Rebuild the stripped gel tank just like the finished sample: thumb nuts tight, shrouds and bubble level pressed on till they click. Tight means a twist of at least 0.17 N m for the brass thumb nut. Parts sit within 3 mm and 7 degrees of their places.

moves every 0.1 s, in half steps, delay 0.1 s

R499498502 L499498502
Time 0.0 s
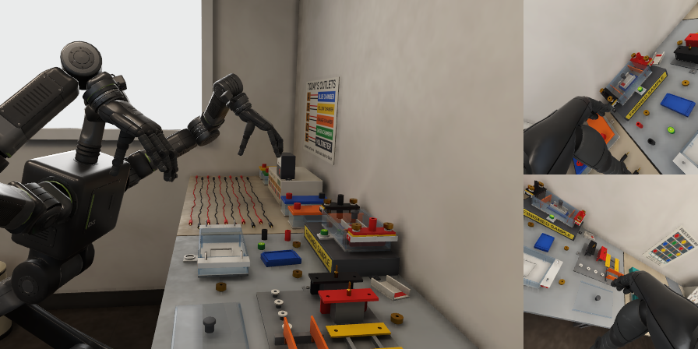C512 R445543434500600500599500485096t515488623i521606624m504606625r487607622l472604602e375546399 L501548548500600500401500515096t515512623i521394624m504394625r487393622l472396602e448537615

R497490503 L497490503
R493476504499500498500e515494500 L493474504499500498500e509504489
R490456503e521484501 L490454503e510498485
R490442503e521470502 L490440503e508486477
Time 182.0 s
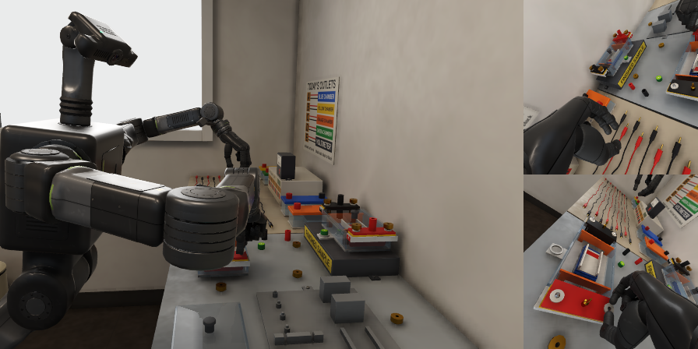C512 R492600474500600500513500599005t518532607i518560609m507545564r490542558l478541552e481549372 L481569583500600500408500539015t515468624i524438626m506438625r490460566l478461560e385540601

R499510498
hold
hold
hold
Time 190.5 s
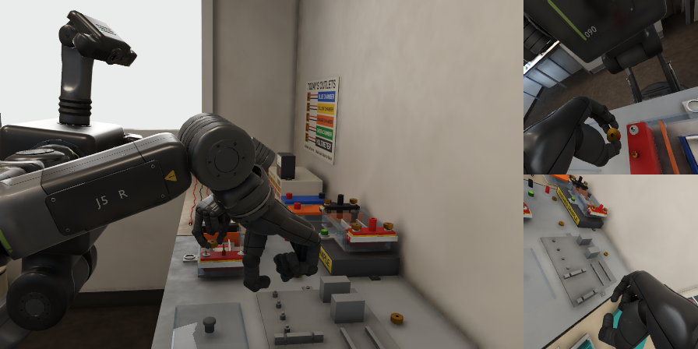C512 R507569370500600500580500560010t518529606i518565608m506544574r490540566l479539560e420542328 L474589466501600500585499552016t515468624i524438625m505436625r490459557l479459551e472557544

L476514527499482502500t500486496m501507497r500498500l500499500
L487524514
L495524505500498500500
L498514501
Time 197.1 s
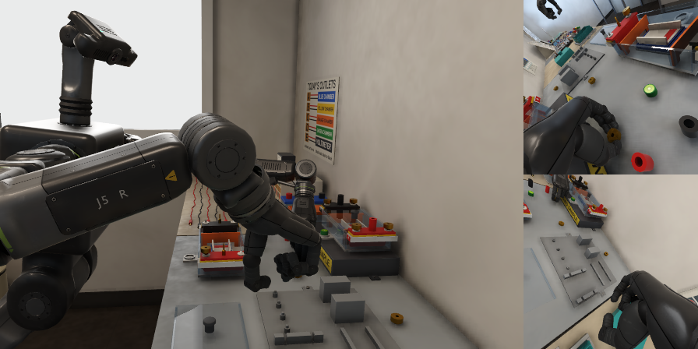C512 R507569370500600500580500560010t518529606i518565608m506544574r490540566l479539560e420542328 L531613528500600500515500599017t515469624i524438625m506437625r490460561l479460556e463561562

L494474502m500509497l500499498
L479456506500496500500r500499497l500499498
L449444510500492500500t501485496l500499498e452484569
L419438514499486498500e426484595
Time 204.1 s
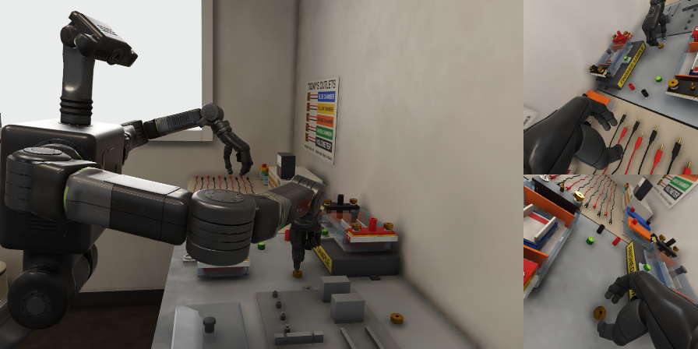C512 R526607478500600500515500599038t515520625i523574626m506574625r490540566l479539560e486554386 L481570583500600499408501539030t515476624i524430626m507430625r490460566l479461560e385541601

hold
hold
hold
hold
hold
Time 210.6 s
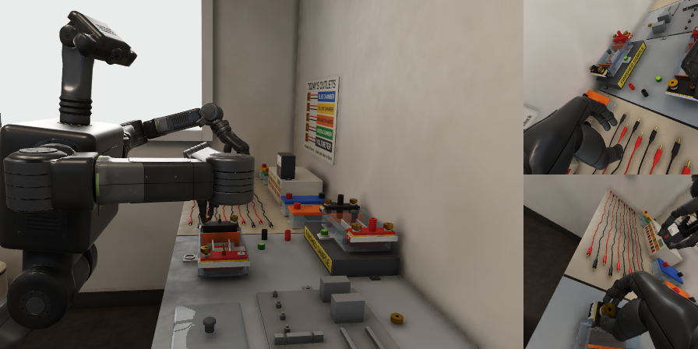C512 R461596532501600499513501599019t515530624i524563625m505565624r490543556l478541551e487546434 L481570583500600500408501540030t515476624i524430626m507430625r490460566l479461560e385541601

Rt500494500i500507500m500506500r500499501l500499501
Rt500492500i500509500m500508500r500499502l501498503
Rm501506501r500498506l500498505
Rr500499504l500499503
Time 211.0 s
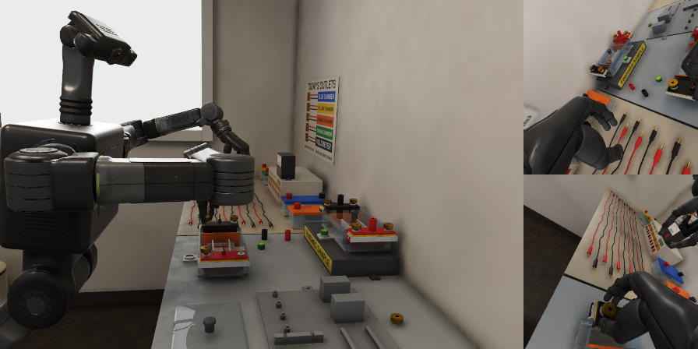C512 R461597531501600499513501599030t515525624i524569625m505570624r490542557l478541552e487546434 L481570583500600500408501540030t515476624i524430626m507430625r490460566l479461560e385541601

R499496498r500497504l500500502
R499482498r500499505l501500502
R501468496
R512456484500502500500
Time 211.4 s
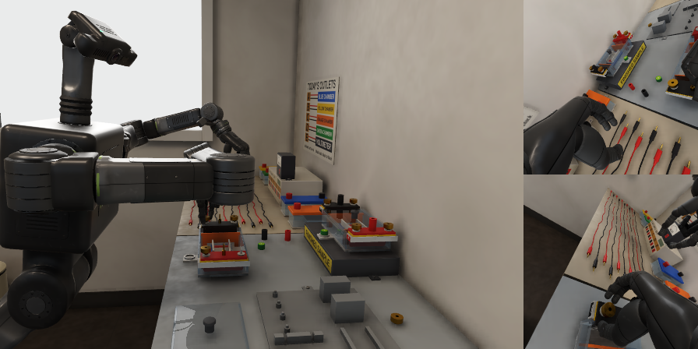C512 R461596531501600499513501599037t515521624i524573625m506573625r490540562l478539555e487545434 L481570583500600500408501540030t515476624i524430626m507430625r490460566l479461560e385541601

R527456470500504500500l500500502
R554466448500508500500r500500501
R574480430500510500500l500500502
R588492418500512500500
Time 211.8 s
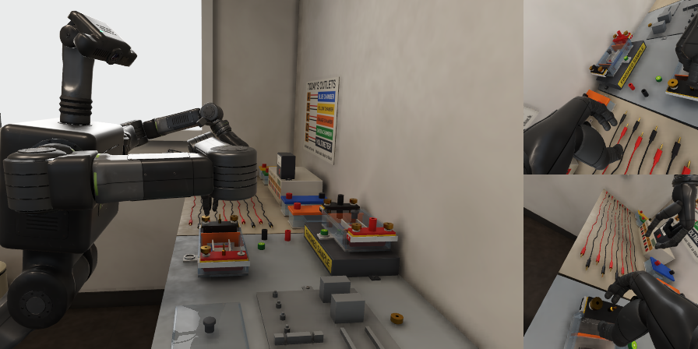C512 R466588527501600499515501599037t515521624i524573625m506573625r490540566l479539558e488541428 L481570583500600500408501540030t515476624i524430626m507430625r490460566l479461560e385541601

R589496416500512500500e510500408
R587500416500512500500e505500412
R588500418500512500500e500502417
R588498418500512500500e496506418
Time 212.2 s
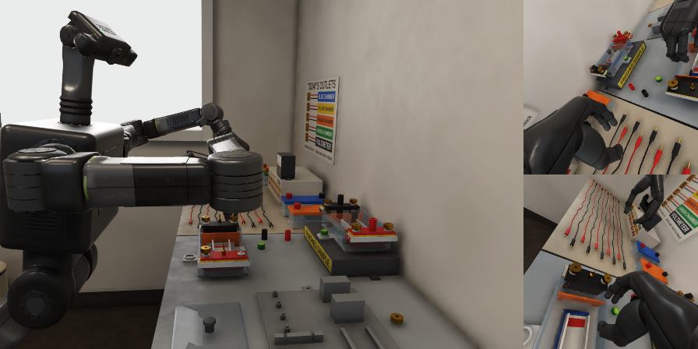C512 R483587511501600499523501597037t515521624i524573625m506573625r490540566l479539559e490542409 L481570583500600500408501540030t515476624i524430626m507430625r490460566l479461560e385541601

R589496416500514500500e492504419
R591498415500514500500e490504424
R589498416500512500500
R589498416500512500500
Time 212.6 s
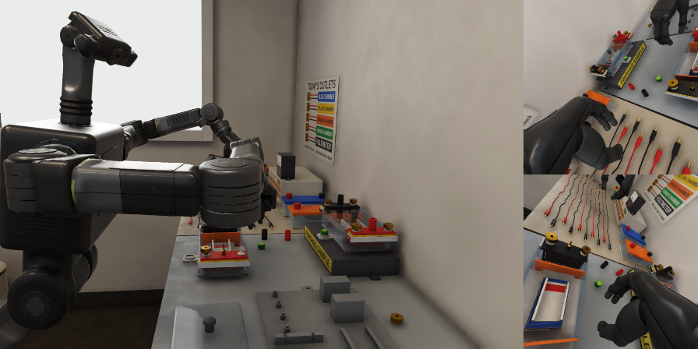C512 R500587495500600499532501595037t515521624i524573625m506573625r490540566l479539559e489543394 L481570583500600500408501540030t515476624i524430626m507430625r490460566l479461560e385541601

R587498416500512500500
R587498416500514500500
R589498416500514500500
R588498418500512500500e486500464
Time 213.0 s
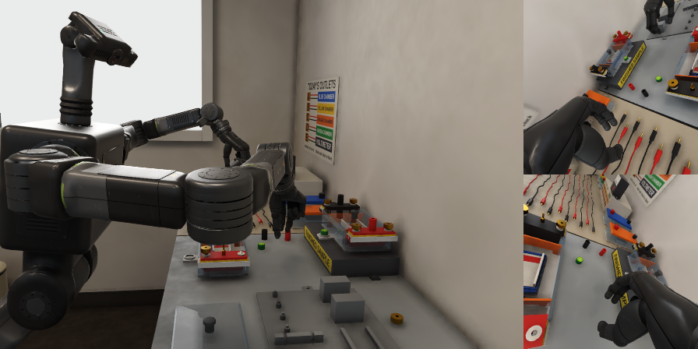C512 R518587479500600500539500592037t515521624i524573625m506573625r490540566l479539559e486545382 L481570583500600500408501540030t515476624i524430626m507430625r490460566l479461560e385541601

R589498416500512500500
R589496416499512498500
R589498416499512498500
R588498418500512500500
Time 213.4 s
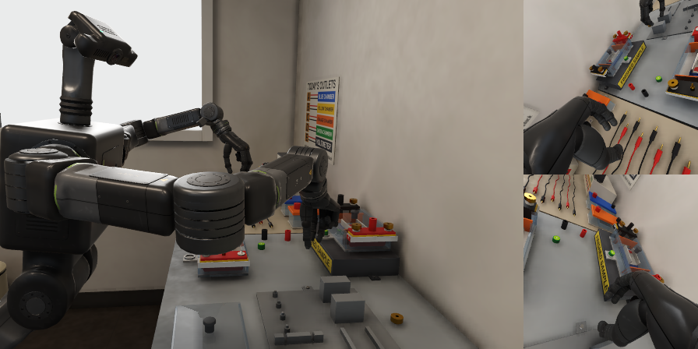C512 R535587463500600500547501588037t515521624i524573625m506573625r490540566l479539559e483545376 L481570583500600500408501540030t515476624i524430626m507430625r490460566l479461560e385541601

R589498416500514500500
R587498416500514500500
R587498416499512498500e506496513
R587500416499512498500e510494522
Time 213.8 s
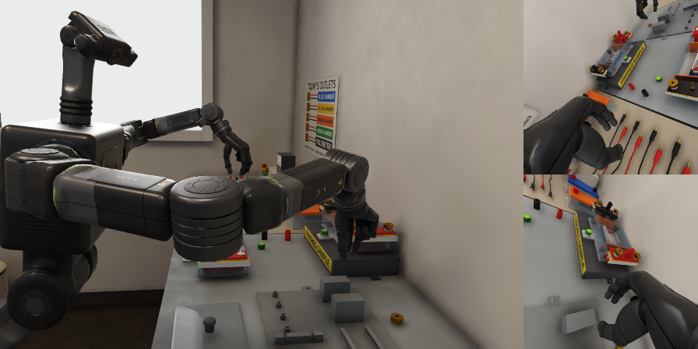C512 R552587447499600500554501584037t515521624i524573625m506573625r490540566l479539559e483547375 L481570583500600500408501540030t515476624i524430626m507430625r490460566l479461560e385541601

R584508421499512498500e513498534
R571538433500510500500
R552570448500508500500
R531588469
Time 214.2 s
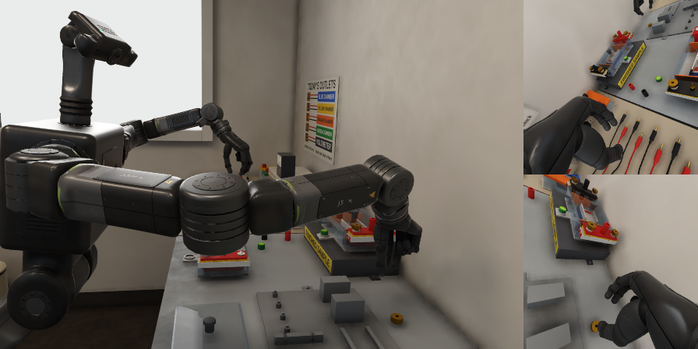C512 R568590432499600500560500580037t515521624i524573625m506573625r490540566l479539559e485547381 L481570583500600500408501540030t515476624i524430626m507430625r490460566l479461560e385541601

R514582484499504498500
R502564493
R499548496
R499526498
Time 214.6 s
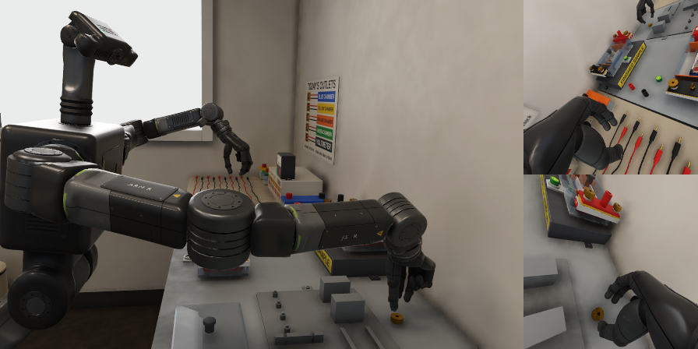C512 R573606428499600500562501578037t515521624i524573625m506573625r490540566l479539559e486555385 L481570583500600500408500540030t515476624i524430626m507430625r490460566l479461560e385541601

hold
hold
hold
R497512497t500502500i500498500m500497500
R495524497502500499500t500507500i500492500m500492500
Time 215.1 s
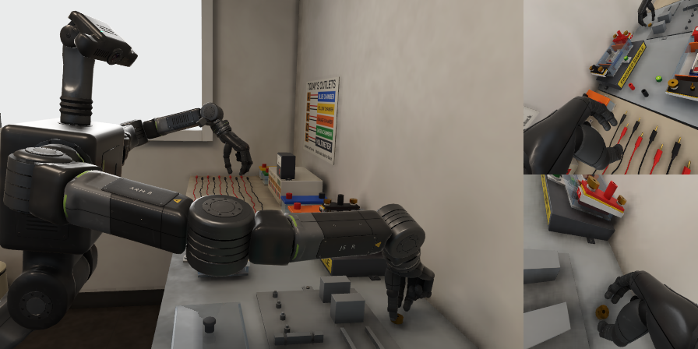C512 R573609428500600500562500578037t515521624i524573625m506573625r490540566l479539559e486557386 L481570583500600500408501540030t515476624i524430626m507430625r490460566l479461560e385541601

R495524497t500511500i500489500m500488500
R498512499t500510500i500489500m500490500
Rt500505500i499495500
Rt500500499i499500500m500498499
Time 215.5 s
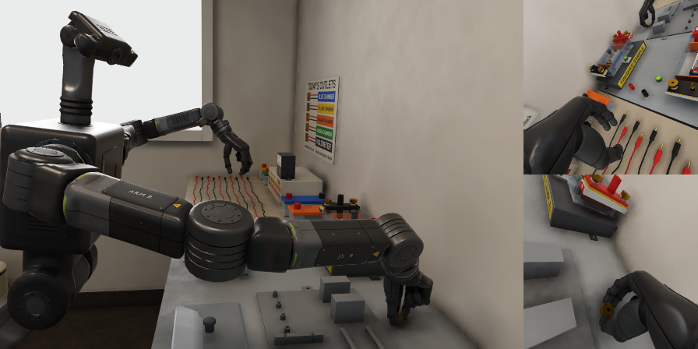C512 R572613428500600500562500578019t515529624i524563625m506563626r490540566l479539559e486559386 L481570583500600500408500540030t515476624i524430626m507430625r490460566l479461560e385541601

Rt501507498i499498499m500496498r500500498l500500499
Rt501514496i499495498m500493497r500500497l501500497
Rt501516496i499493498m499493497
Rt501516495i499493498m499491497r500500497
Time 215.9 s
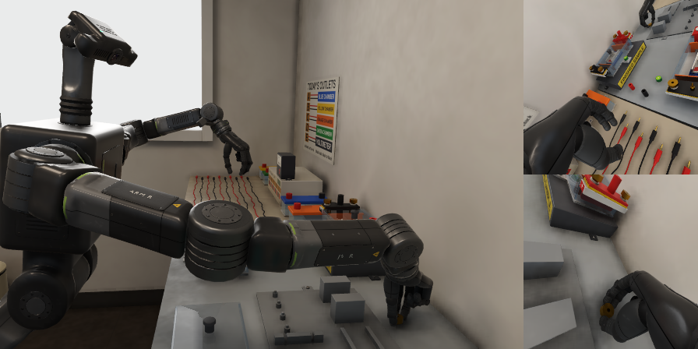C512 R572613428500600500562500578018t515529624i523562625m507562625r490540565l479539558e486559386 L481570583500600500408501540030t515476624i524430626m507430625r490460566l479461560e385541601

Rt500510498i500495499m499493498r500500497l501500498
R498488499l500500498
R498472499t500510497r500500497l500500498
R496446499t500511497i499496499m500494497r500500497l500500498e500470485
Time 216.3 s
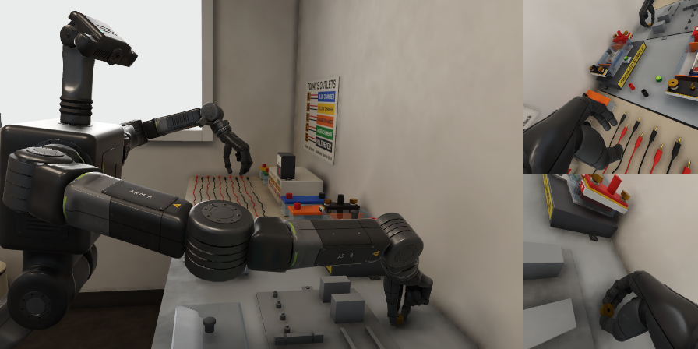C512 R572613428500600500562500578017t515530624i524561625m506562626r490540561l479539555e486559386 L481570583500600500408500540030t515476624i524430626m507430625r490460566l479461560e385541601

R490420503500498500500e499454480
R472408512500494500500r500501498l500501498e495454466
R451412524500490500500
R425434537500486500500
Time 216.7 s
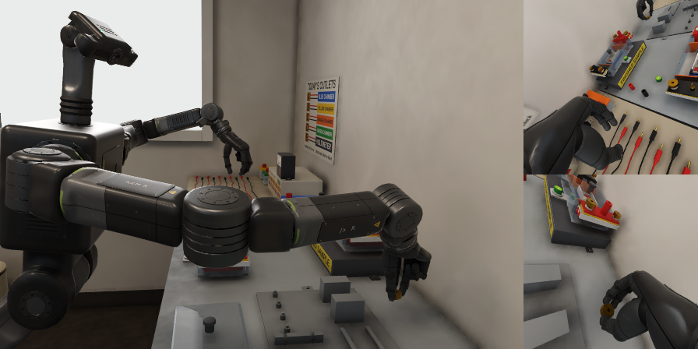C512 R569598430500600500561500580017t515530624i524561625m506562625r490540558l479540553e485552382 L481570583500600500408501540030t515476624i524430626m507430625r490460566l479461560e385541601

R409460546500484500500t500512497r499501499l500501499
R400482550500482500500t500513496i499495498m500492497
R396488553501480502500t501515496i499494498l500501499
R394490554501478502500t501516495m500491497r500501499e483494469
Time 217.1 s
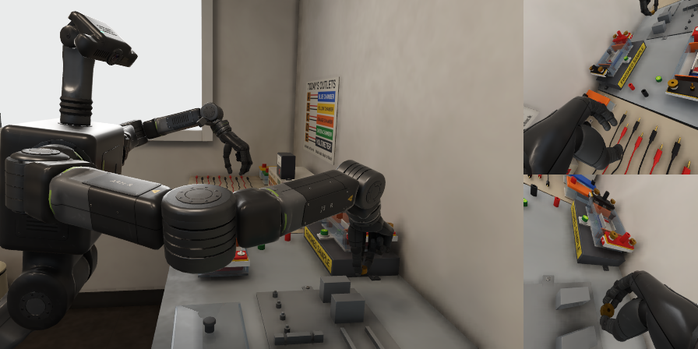C512 R552591439501600500552500586016t515530624i524561625m506562625r490541557l478541552e481549371 L481570583500600500408501540030t515476624i524430626m507430625r490460566l479461560e385541601

R396490553501480502500i499494498e485492475
R396490553500480500500m500491496r500502499e489492482
R397490555502480501500e492496488
R394490554501480502500
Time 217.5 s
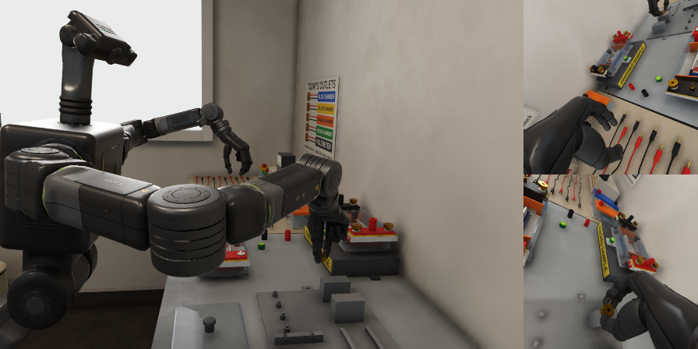C512 R533590450501600500540500592016t515530624i524561625m506562626r490542556l478542551e478548366 L481570583500600500408501540030t515476624i524430626m507430625r490460566l479461560e385541601

R396488553501480502500
R394488554500480500500t500513497i499495499m499492497
R396488553502480499500t501514495i499494498m499491496
R398490553500480500500t501513496i499495498
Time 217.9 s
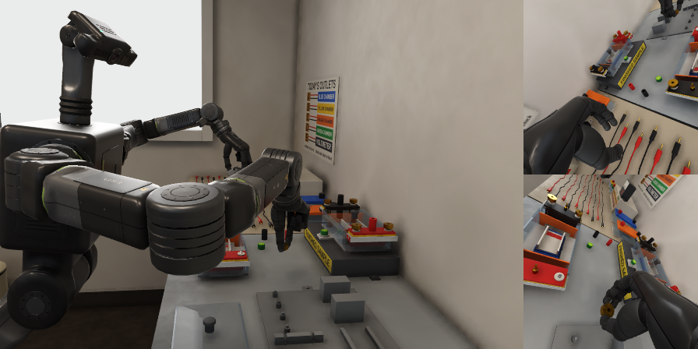C512 R513588461501600500527500596016t515530624i524561625m506562626r490543556l478542551e478547366 L481570583500600500408500540030t515476624i524430626m507430625r490460566l479461560e385541601

R402490552501480502500t500510497i499496499m500493497e515490523
R413500545501482502500
R430512534501486502500
R452526521
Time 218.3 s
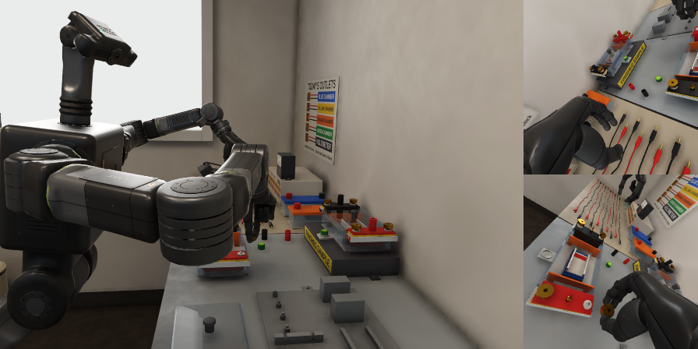C512 R495587471500600500515500599017t515530624i523561625m506562625r490543556l478542551e480546369 L481570583500600500408501540030t515476624i524430626m507430625r490460566l479461560e385541601

R475532509500496500500
R492526502
hold
hold
